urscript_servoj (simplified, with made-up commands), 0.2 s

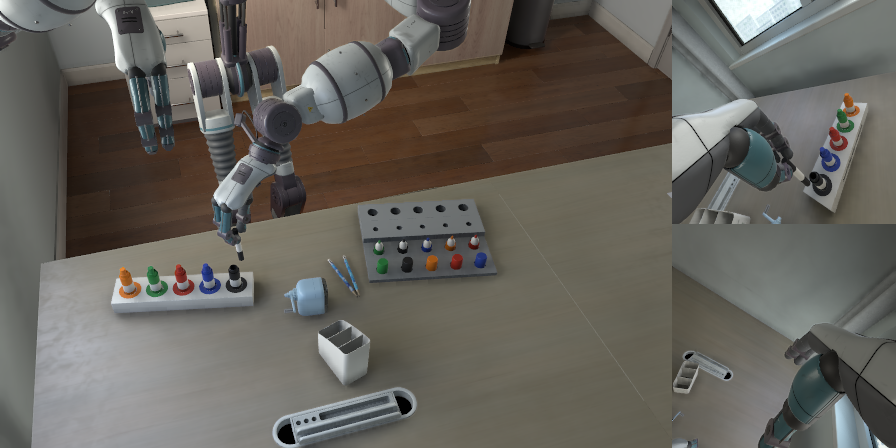R joints 100 55 -58 100 -115 96 -134, 731 -339 1368, 0 0 -100, 99 -17 0, 119, tips 21 -14 152, 30 130 154, 6 130 155. L joints 94 18 -101 99 57 -42 37, 621 -220 967, 2 -6 -100, -53 85 -6, 8, tips 20 -47 153, 31 -73 155, 6 -78 155. Torso joints 543. Camera 1579 -429 1932, -64 30 -70, 41 91 1
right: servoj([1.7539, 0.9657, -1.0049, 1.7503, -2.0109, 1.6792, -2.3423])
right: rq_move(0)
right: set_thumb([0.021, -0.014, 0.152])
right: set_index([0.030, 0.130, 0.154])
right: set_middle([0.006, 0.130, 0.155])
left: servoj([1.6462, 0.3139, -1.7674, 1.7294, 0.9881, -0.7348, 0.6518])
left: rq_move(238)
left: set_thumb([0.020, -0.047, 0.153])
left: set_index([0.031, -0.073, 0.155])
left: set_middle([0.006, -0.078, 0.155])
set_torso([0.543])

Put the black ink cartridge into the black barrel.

right: servoj([1.7556, 0.9641, -1.0046, 1.7513, -2.0111, 1.6809, -2.3405])
left: servoj([1.6337, 0.2853, -1.7674, 1.7017, 0.9674, -0.7302, 0.6634])
left: rq_move(255)
left: set_thumb([0.021, -0.051, 0.152])
left: set_index([0.031, -0.070, 0.154])
